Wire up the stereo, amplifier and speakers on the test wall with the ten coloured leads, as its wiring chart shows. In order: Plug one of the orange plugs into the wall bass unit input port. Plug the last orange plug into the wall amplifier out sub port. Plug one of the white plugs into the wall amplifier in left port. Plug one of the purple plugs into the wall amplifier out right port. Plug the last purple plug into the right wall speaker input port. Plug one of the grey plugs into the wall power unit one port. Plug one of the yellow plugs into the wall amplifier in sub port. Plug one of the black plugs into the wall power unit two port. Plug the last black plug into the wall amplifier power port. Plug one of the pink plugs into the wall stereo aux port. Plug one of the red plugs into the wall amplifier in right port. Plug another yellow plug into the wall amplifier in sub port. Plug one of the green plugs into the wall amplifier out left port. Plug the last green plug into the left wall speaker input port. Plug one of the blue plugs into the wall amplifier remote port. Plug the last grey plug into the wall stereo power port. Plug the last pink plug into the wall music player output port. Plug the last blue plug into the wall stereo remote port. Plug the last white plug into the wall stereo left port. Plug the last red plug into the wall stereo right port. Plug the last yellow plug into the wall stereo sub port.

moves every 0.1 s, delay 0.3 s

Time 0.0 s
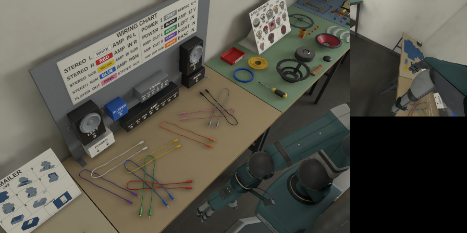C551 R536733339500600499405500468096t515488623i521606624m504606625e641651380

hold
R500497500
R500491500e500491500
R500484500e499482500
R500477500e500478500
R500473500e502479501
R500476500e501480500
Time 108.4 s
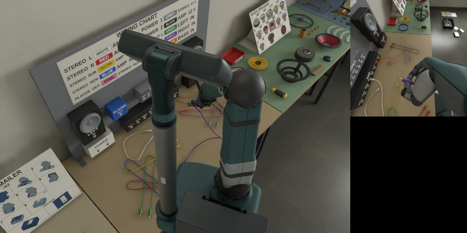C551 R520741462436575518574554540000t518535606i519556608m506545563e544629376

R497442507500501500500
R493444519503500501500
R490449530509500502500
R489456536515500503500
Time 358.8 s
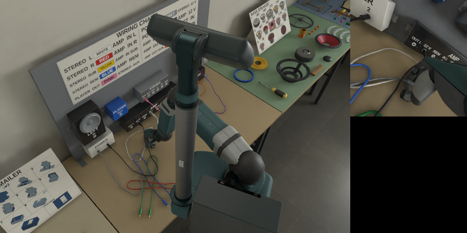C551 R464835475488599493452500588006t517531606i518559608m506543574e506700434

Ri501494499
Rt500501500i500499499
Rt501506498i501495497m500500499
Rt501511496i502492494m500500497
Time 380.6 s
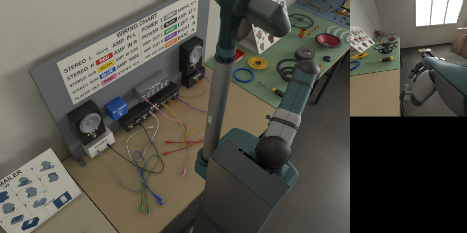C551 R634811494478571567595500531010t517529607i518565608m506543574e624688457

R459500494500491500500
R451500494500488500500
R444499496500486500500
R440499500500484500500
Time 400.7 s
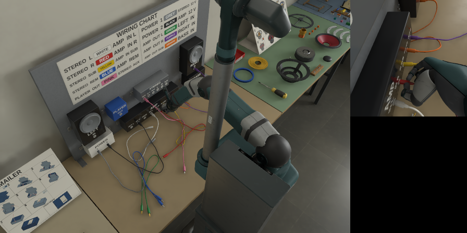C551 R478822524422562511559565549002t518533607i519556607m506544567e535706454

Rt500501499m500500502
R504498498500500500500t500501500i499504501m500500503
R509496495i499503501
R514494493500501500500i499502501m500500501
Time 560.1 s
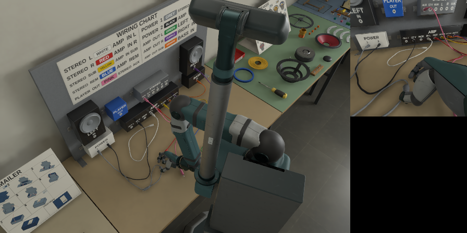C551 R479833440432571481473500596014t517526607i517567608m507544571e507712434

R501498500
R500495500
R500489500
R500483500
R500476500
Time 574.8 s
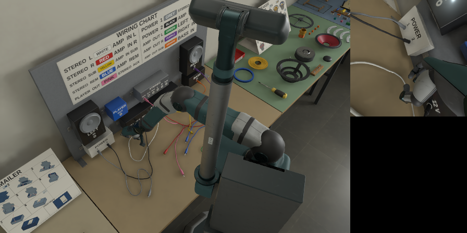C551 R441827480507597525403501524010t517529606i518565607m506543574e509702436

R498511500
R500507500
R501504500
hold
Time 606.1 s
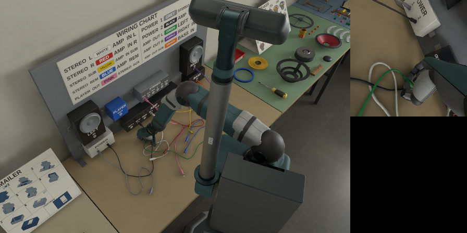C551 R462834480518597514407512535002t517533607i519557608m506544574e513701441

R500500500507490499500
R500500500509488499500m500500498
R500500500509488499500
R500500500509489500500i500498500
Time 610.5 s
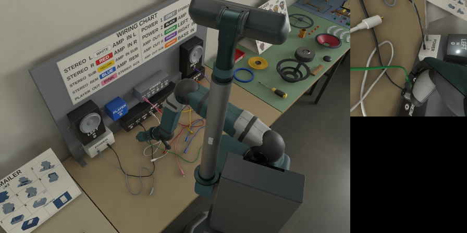C551 R459821482493568573404515477001t518535606i519556608m506545563e512695437

R492501501503485482500t501509496i502491495
R493501501502485484500t501510495i502490494
R493501501501487486500t501511494
R493501501500488488500
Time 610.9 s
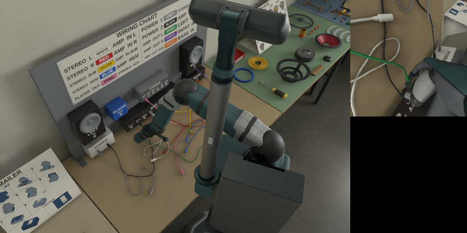C551 R455822483495566575420543458001t518535606i519556608m506545563e511693436

R493501502500490490500t501509496i502491495
R491500506500493493500t501510495i502490494
R489500509500497496500t502509496i502491495
R491500509t501506498i501494497m500500499
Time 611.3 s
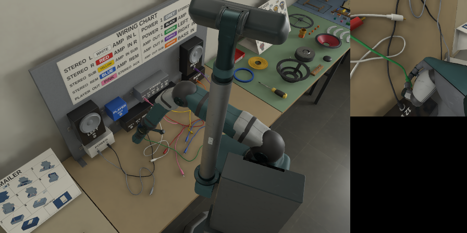C551 R452822483494566575440558445000t517535606i519556608m506545563e510695435

R493500507t501504498i501495497
R496500503
R498500501
R499499501
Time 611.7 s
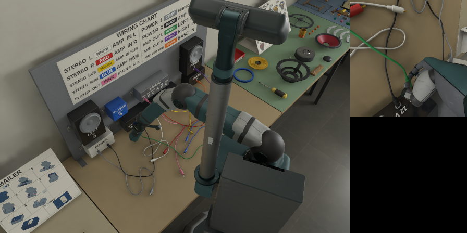C551 R448822487494566575446561442001t518535606i519556608m506545563e510699436

hold
hold
hold
R499500501498501498500
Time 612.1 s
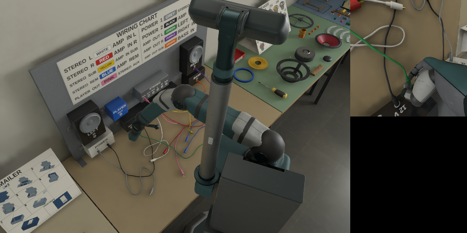C551 R447822488494566575446561442001t518534606i519556608m506545562e510700436

R497500503496502496500
R496500504
R497500504
R498500503
R497499503500500500500
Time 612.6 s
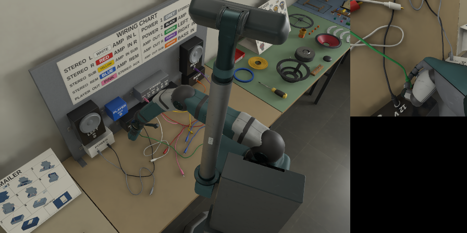C551 R447822488497568573447561441001t518534606i519556608m506545562e510702436

R496500504
R496500504
hold
R499499501t500506498
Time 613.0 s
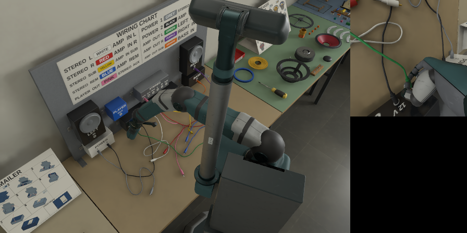C551 R445822490498569573447561441001t518534606i519556608m506545562e509704436

Rt500507497i501494496
Rt501508497i502492496
Rt501511495i502490494m500500501
R499499501t502517491i503484490
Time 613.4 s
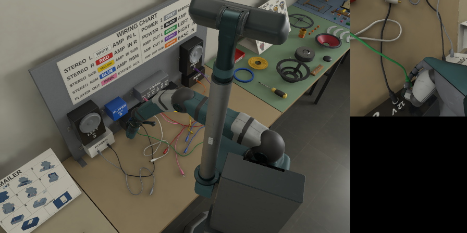C551 R444823491498569573447561441001t518535606i519556608m506545562e509705436

R499499502t503520488i504481487
R497498504t503520488
R495497505500500500500
R494497506
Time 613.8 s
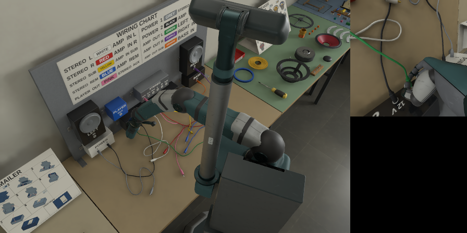C551 R444822491498569573447561441000t517535606i519556608m506545563e509705436

R495497507i504480486
R495497507
R494498506
R493498505
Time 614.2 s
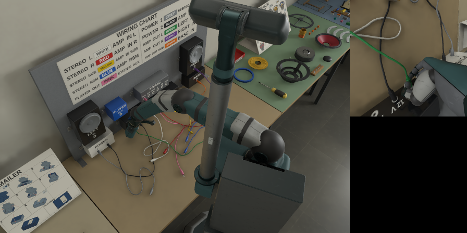C551 R443823492498569572447561441000t518536606i519556608m506545563e509707437

R492498505
R492497505
R494496504
hold
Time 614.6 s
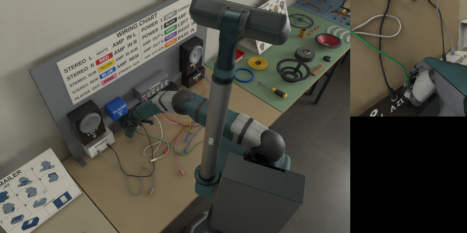C551 R442823493498569572447561441000t519536605i519556608m506545563e509708437

R495496505
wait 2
R498497502t500517490i503483489
R500498500t500515491i502484490
R501498499t500514492i502486491
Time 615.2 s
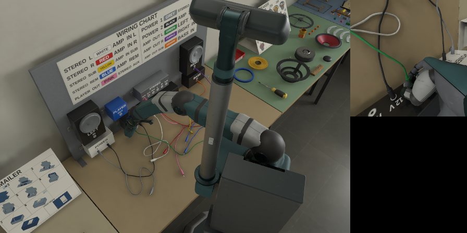C551 R442823493498569572448561441000t520536605i519556608m506545563e509709437

R501498499t500513493
Ri502487492
R499499500t501509495i501490494
Rt501503498i501496498
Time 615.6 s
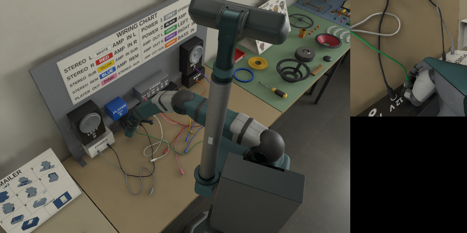C551 R442823493498569573447561441000t519536606i520556608m506545563e509708437

Rt501499500i501501500
Rt500497501i500503500
Rt500495501i500505500
Rt499492500i499508499m500499505
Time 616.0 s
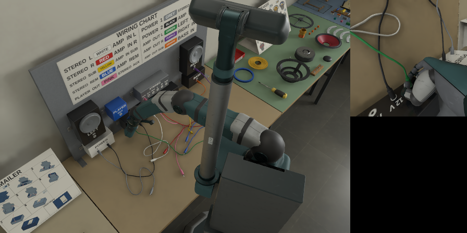C551 R442822493498569573447561441000t519536606i520556608m506545563e509708437

Rt499496500i498507499m500498507
R501500500t499499500i498503500m500498507
Rt499501500i499500500m500500506
R501496496500499500500m500501504
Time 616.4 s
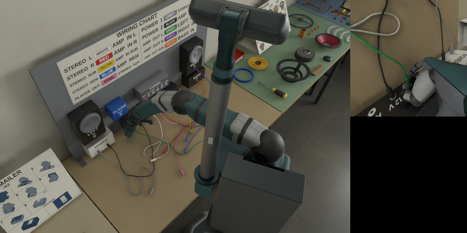C551 R442822493498569573447561441008t519530607i520562608m506544564e509708437

R501492492m500501503
R501489489500499500500
R500487487500498500500
R500488486
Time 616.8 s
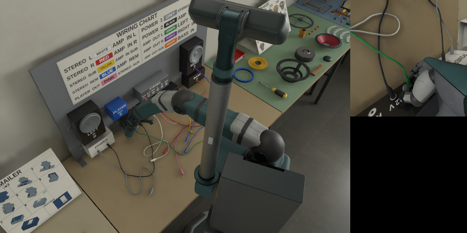C551 R442822493498569573447561441010t518529606i518565608m506543573e509707437

R501490488500499500500
R501494494500499500500
hold
R500499500
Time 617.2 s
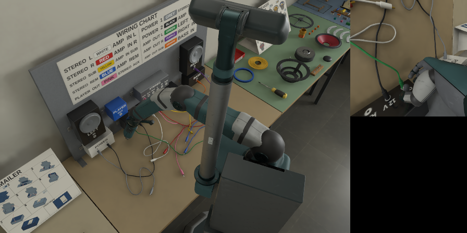C551 R442817487496569573449561440011t518529606i518565608m506544574e509700434

hold
hold
hold
R505490495
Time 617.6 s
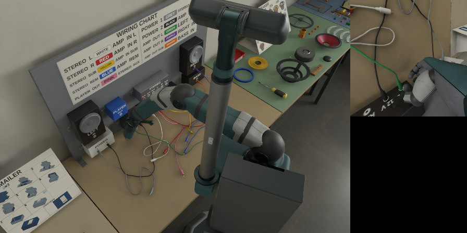C551 R442815486495569573449561439011t518529606i518565608m506544574e509697434

R510480490500499500500
R514471485
R517465483
R520460481500499499500
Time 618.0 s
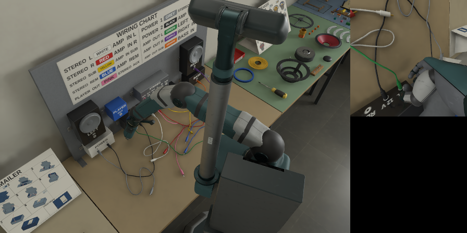C551 R443812484495569573449561439011t518529606i518565608m506544574e509695433

R522456479
R523456479500499499500
R522458481500499499500
R519462483500499499500
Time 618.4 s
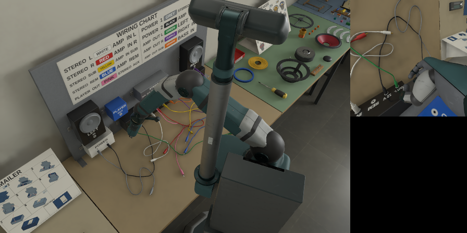C551 R451796476493568573450561438011t518529606i518565608m506544574e514677429

R517466485
R514472487500499499500
R512477489
R507487494
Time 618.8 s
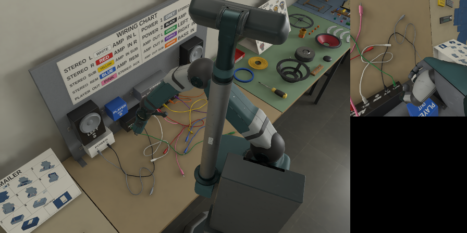C551 R460779468492568572452561437011t518529606i518565608m506544574e523658422

hold
hold
R500500501500500500500
hold
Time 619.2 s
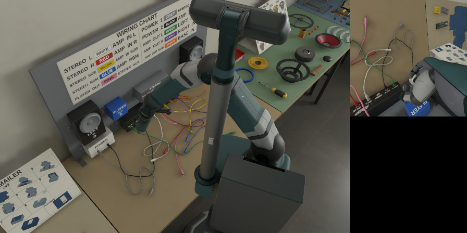C551 R464771463491569572453561436011t518529606i518565608m506544574e530650417

B500500496
B500500485
B500500470
R501500501 B500500455
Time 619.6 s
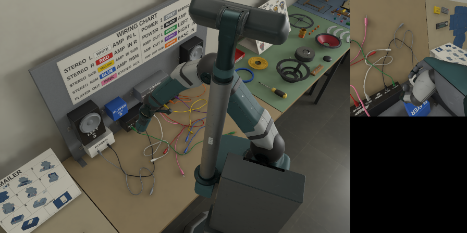C551 R464771464492569572453561436011t518529606i518565608m506544574e530650417

B500500443
R501500501 B500500435
R501500501500501500500 B500500432
B500500432
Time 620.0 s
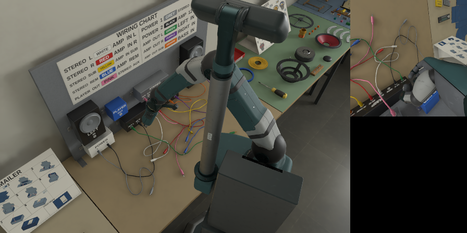C551 R474771475499569573446561442011t518529606i518565608m506544574e533650421

R500499500500500500500 B500500435
R500499499 B500500442
B500500454
B500500468
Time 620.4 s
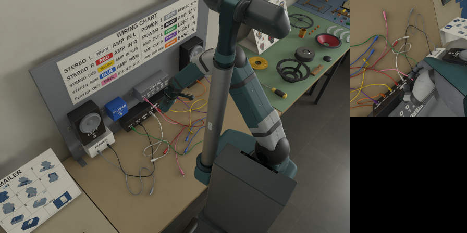C551 R497771494515569571435561454011t518529606i518565608m506544574e544650428

B500500484
R499500499 B496500496
B485500501
B471500501
